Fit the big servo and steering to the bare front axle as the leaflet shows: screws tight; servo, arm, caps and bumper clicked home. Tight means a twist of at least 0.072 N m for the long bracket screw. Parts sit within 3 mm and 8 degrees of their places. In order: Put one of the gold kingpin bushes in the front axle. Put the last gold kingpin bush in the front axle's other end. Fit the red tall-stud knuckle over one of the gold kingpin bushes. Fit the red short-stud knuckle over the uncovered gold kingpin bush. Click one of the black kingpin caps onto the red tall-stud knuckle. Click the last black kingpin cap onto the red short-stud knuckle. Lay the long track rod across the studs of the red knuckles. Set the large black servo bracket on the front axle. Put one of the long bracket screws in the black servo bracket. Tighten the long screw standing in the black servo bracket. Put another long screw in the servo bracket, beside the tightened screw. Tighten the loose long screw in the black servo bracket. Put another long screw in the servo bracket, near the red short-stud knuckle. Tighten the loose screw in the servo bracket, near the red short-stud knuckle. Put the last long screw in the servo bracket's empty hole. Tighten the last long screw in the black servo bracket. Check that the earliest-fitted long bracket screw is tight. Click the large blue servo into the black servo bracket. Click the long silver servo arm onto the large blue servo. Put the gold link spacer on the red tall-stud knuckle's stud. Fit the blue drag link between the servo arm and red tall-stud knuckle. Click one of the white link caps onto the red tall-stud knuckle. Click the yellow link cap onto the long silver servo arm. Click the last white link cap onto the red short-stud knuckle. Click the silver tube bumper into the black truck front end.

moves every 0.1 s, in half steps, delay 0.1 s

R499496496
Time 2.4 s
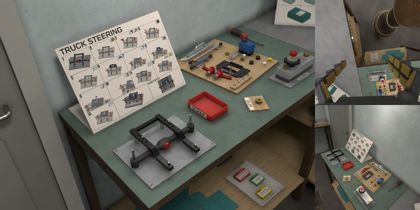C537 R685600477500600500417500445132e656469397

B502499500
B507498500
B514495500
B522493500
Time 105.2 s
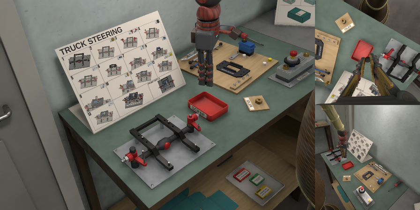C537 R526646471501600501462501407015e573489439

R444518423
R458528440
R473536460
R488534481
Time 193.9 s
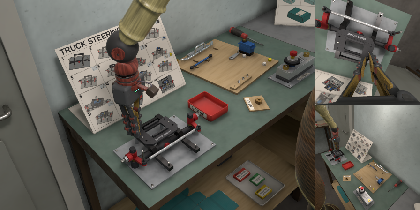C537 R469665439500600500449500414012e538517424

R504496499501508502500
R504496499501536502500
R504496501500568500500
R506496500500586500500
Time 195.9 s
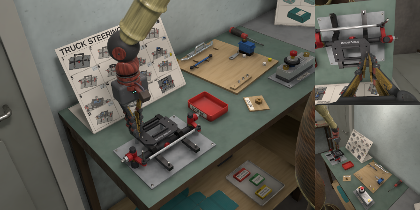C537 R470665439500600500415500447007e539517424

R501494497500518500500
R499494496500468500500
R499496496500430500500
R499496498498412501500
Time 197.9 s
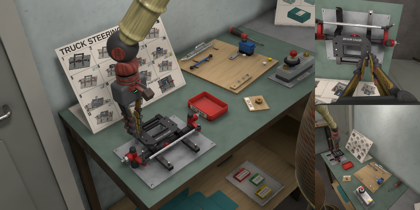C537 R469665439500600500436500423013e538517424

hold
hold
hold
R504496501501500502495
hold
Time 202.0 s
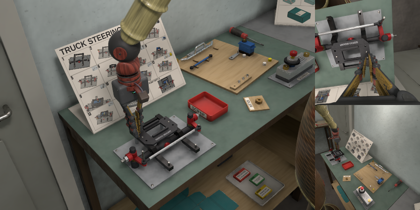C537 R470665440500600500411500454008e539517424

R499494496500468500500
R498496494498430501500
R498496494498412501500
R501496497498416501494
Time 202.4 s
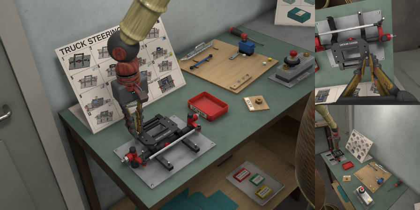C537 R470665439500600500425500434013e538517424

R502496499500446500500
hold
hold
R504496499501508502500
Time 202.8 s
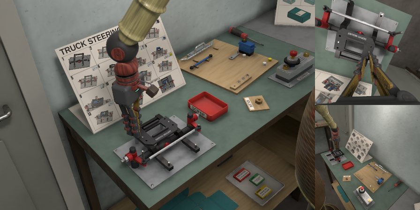C537 R469665439500600500449500414012e538517424

R504496499501538502500
R504496501500570500500
R504496501500586500500
R506496500500584500505
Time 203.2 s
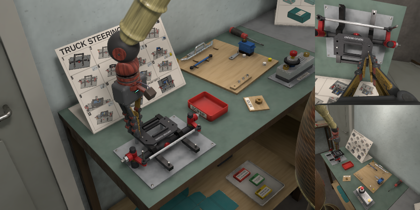C537 R470665439500600500429500429008e539517424

R504496499500556500500
R501496497500518500500
R499496496498468501500
R498496494499430503500
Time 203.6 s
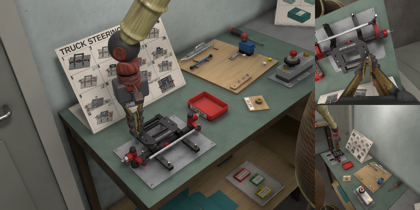C537 R470665440501600500408501462009e539517424

R501496496501412502500
R499494498500416500495
R499496498500448500500
R502496499
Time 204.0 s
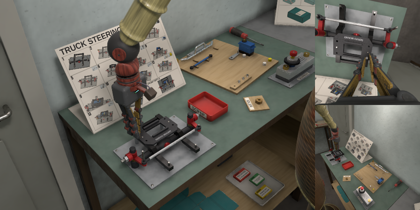C537 R470665438500600500442500419013e539517423

R506496498500498500500
R504496499500506500500
R504496499500536500500
R504496501500570500500
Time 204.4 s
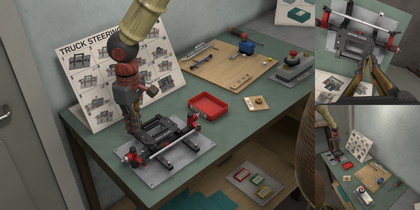C537 R469665439500600500448500415008e539517423

R506496500498588501497
R506494500500586500505
R504494499500556500500
R501494497500518500500
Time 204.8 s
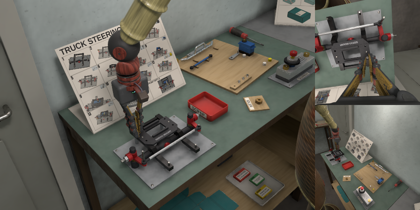C537 R470665440500600500411500454008e539517424

R499494496499468503500
R498494494499430503500
R498494494498412501500
R498496494500416500500
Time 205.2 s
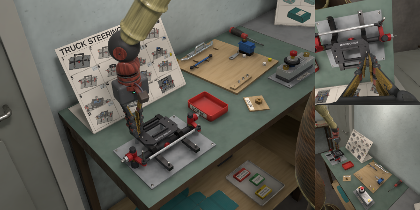C537 R470665439500600500419500441009e539517424

R499498498500446500500
hold
hold
hold
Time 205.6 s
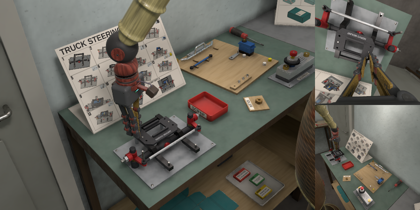C537 R469665438500600500450500414013e538517424

hold
hold
R504494499500500500495
hold
R504496501
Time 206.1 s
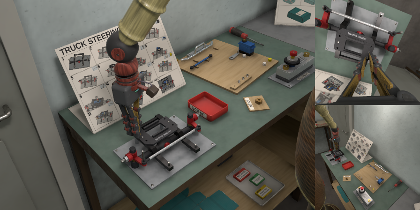C537 R469665439500600500449500414013e538517424

R504496501501508502500
R504496501501538502500
R505496503500568500500
R504496501500586500500
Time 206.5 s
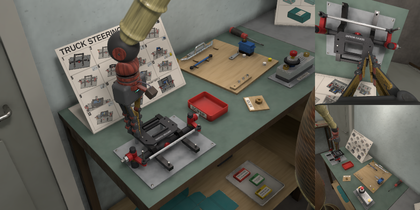C537 R470665439500600500435500424008e539517424

R506496500500584500504
R504496499500554500500
R502496499500516500500
R499496498501466502500
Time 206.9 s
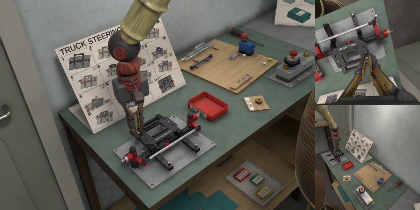C537 R470665439500600500407500463010e539517424

R499496496501428502500
R501496496500412500500
R501494497500416500495
R501496497500446500500
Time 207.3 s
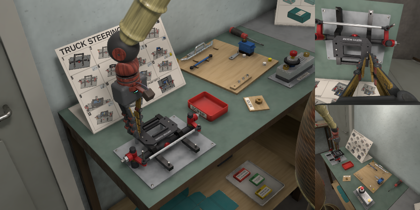C537 R470665439500600500436500423012e539517424

hold
hold
R504496499500508500500
R504496501500538500500
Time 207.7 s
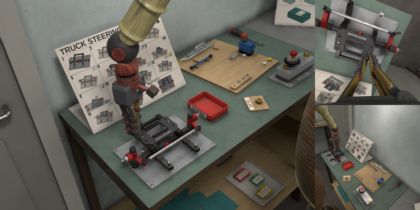C537 R470665439500600501449500414009e539517423

R504494501500568500500
R505494503500586500500
R506494500501586502505
R504494501501556502500
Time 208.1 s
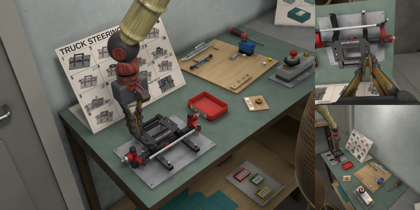C537 R470665439500600500415501448008e539517424

R501494497498516501500
R499494496498468501500
R499494496500430500500
R499496496500412500500
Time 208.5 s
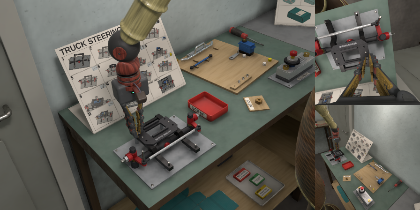C537 R470665439500600500415500447013e539517424

R501496496500416500495
R501496497500448500500
hold
hold
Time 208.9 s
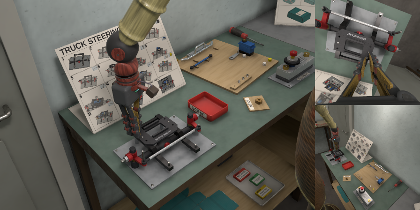C537 R469665438500600500449500414013e539517423

R504496501500506500500
R504496501498536501500
R504496501501570502500
R506496500501586502497
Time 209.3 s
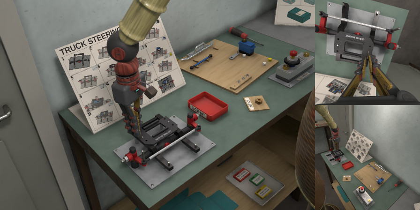C537 R470665439500600500435500424008e539517424

R506496500500584500504
R504496499500556500500
R501496497500516500500
R499496496500468500500
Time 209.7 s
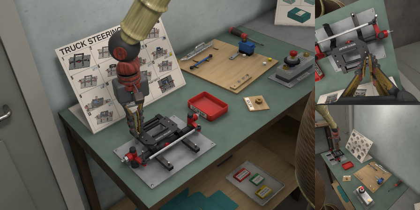C537 R470665439500600500407500463010e539517424

R499496498498430501500
R499496498498412501500
R499496498501414502495
R501496497500446500500
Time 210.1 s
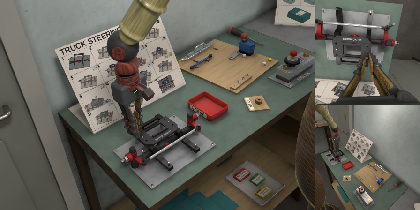C537 R469665439500600500442500419012e539517424

R503496497500480500500
hold
R504496499500508500500
R504496499500538500500
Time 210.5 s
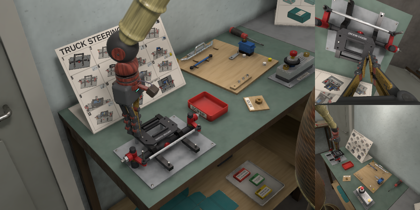C537 R469665439500600500448500415008e538517424

R504496501500570500500
R506496500501586502500
R506496500501586502504
R504496499500556500500
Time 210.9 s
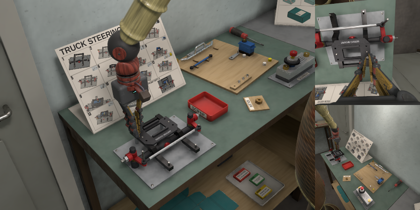C537 R470665440500600500411500454008e539517424

R501496497500518500500
R501496496498468501500
R501496496498430501500
R499496496500412500500
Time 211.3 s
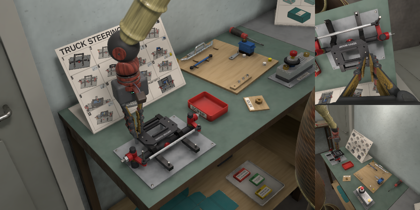C537 R470665439500600500415500447012e539517424

R499496496500416500495
R501496497500448500500
hold
hold
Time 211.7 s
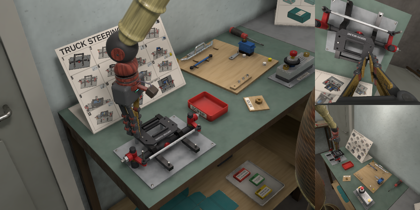C537 R469665439500600500449501414012e538517423

R504496499499506503500
R504496499499536503500
R504496501500570500500
R504496501500588500500
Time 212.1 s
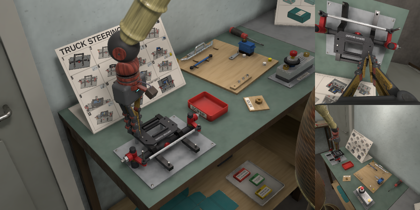C537 R470665439500600500435500424008e539517424

R506496500500586500505
R504496499500556500500
R501494497500518500500
R499496496500468500500
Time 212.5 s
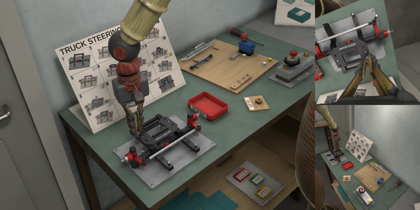C537 R470665440500600500407501462008e539517424

R496496495498430501500
R499496496498412501500
R499494498499416503500
R501496497501446502500
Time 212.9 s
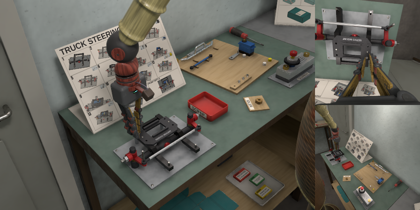C537 R469665439500600500436500423013e538517424

hold
R504496499500496500500
hold
hold
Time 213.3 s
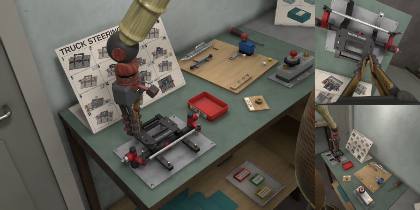C537 R469665438500600500450500413013e538517423

R504496499500502500495
hold
R504496499500502500500
R504496501500508500500
R504496501500536500500
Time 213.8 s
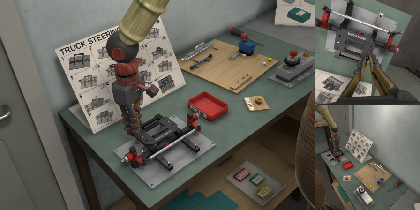C537 R469665438500600500449500414013e539517423

R504496501500568500500
R504496501501586502500
R504496501501586502504
R504496499500556500500
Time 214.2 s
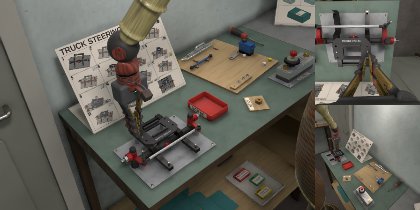C537 R470665439500600500419500441008e539517424

R502496499500516500500
R499496498500468500500
R497496497499430503500
R499496496498412501500
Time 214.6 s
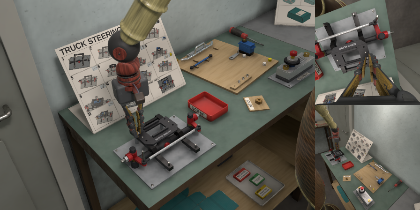C537 R470665439500600500411501454012e539517424

R499494496500416500500
R501496497500446500500
hold
hold
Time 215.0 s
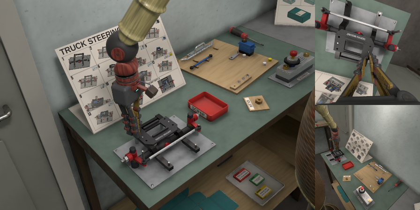C537 R469665439500600500448500414012e538517423

hold
R504496499500506500500
R504496499500510500488
R504496499501508502500
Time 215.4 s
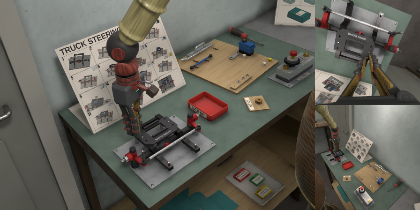C537 R470665439500600500448500415012e538517424

hold
hold
hold
R502496499
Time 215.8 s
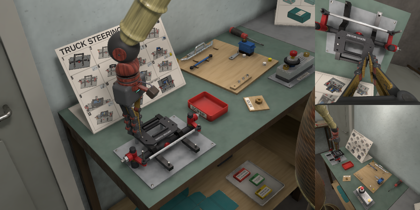C537 R470665439500600500445500416008e539517424

hold
hold
hold
hold
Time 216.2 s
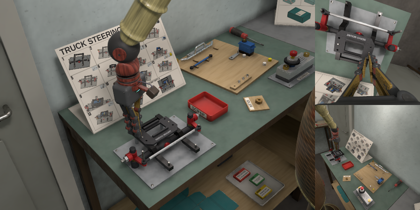C537 R470665439500600500445500416008e539517424

R502496499500510500500
R502496499500520500500
R502496499500524500500
R502496499500524500500
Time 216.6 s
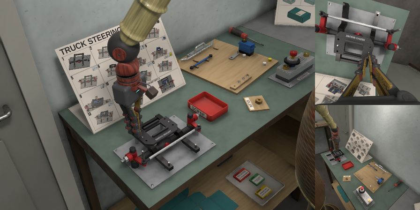C537 R470665439500600500440500420007e539517424

R502496499500518500500
R502496499501512502500
R504496499500498500500
hold
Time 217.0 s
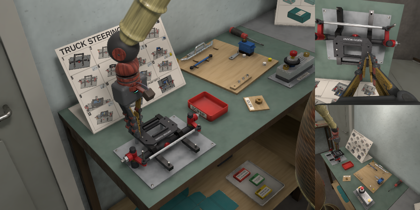C537 R470665439500600500430501429007e539517424

R502496499500496500500
hold
hold
R504496499499510503500
R504496501499520503500
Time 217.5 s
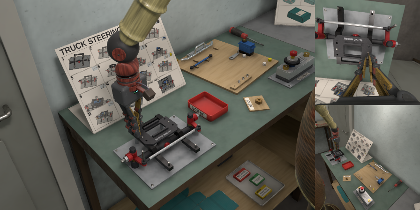C537 R470665439501600500432501427007e538517424

R504496501500524500500
R504496501500524500500
R504496501500524500500
R504496501500524500500
